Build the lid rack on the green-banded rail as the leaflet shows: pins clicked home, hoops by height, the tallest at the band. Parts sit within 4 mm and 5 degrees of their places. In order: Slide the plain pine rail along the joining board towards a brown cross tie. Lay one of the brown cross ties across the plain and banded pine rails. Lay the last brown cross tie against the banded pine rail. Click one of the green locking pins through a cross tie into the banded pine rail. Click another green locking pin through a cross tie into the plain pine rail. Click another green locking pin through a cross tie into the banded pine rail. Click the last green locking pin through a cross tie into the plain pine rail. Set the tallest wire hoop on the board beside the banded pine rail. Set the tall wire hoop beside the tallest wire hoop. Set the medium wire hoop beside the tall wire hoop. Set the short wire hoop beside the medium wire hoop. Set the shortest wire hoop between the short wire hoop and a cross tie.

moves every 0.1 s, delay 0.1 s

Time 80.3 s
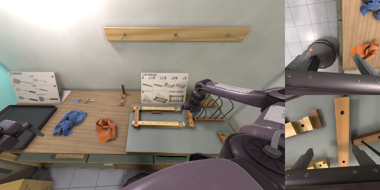C544 R589660357500600500598500480098e614556297 L392600275500600500516500599110e381519202

hold
hold
R498499499
hold
hold
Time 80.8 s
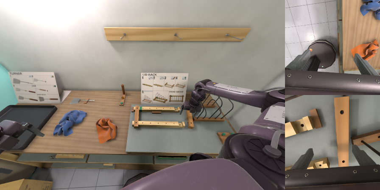C544 R589660357500600500598500480098e614556297 L392599275500600500516500599110e381519202

hold
R499499498500500500460
R499499498500500500460
R500499499500500500460
hold
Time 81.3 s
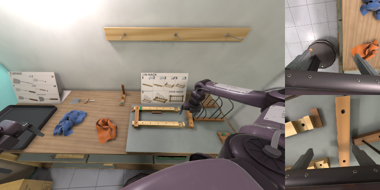C544 R588660357500600500598500480098e614556297 L392599275500600500516500599110e381519202

R500499499500500500469
hold
hold
hold
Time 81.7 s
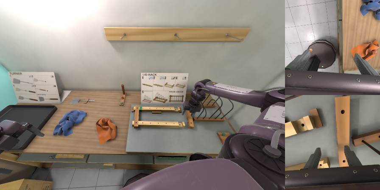C544 R588660357500600500598500480058e614556297 L392599275500600500516500599110e381519202

R501499495
R503501488
R506503482
R507503479
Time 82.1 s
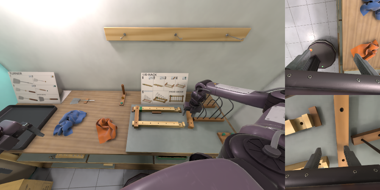C544 R589660355500600499598500480056e615556295 L392600274500600500516500599110e381519202

R508503478
R508504478
R506507482
R503513489
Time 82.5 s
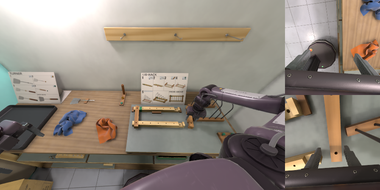C544 R593662346500600500598500480056e618554289 L392599275500600500516500599110e381519202

R501515495
R500514499
R500510499
R500504498
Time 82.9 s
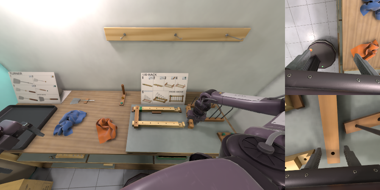C544 R594668344500600499598500480056e618554289 L392600275500600500516500599110e381519202

hold
hold
R500499499501500500460
R500499500500500500460
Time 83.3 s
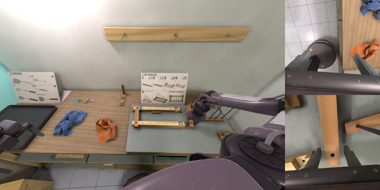C544 R594670343500600500598500480056e618555290 L392599275500600500516500599110e381519202

R500499499500500500460
hold
R500499499500500500460
R499499499500500500468
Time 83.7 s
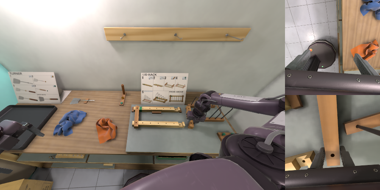C544 R594670343500600500598500480032e618555289 L392599275500600500516500599110e381519202

hold
hold
R500499499
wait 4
R500491499
R500482499
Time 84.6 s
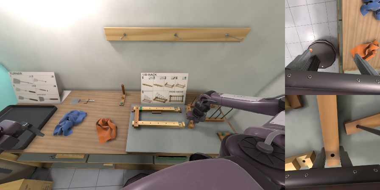C544 R594670344500600500598500480031e618555290 L392599275500600500516500599110e381519202

R500478499
R500477499
R499477499
R500478498500499500500
